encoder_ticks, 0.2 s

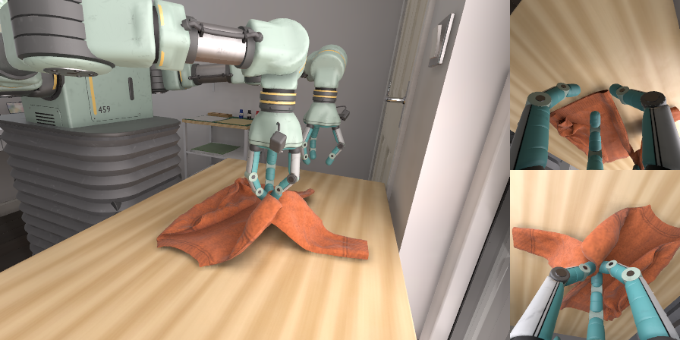R joints 98 20 -96 70 -116 108 26, 598 -118 860, 0 0 -100, -98 18 0, 4, tips 0 -7 146, 9 8 147, -8 8 147. L joints 97 19 -96 56 -119 111 -5, 638 161 864, -1 0 -100, 99 -10 -1, 50, tips 0 33 147, 29 -17 146, -29 -16 146. Torso joints 228. Base. Camera 725 -540 1050, -34 89 -32, 93 37 5
3163,2272,951,2847,724,3277,2341,4,0,-7,146,9,8,147,-8,8,147,3153,2260,961,2685,699,3311,1993,50,0,33,147,29,-17,146,-29,-16,146,228,0,0,2048

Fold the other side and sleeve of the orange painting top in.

3171,2298,956,2925,724,3280,2357,0,0,-1,142,8,5,146,-8,4,146,3153,2260,961,2685,698,3311,1993,51,0,33,147,29,-17,146,-29,-16,146,228,0,0,2048
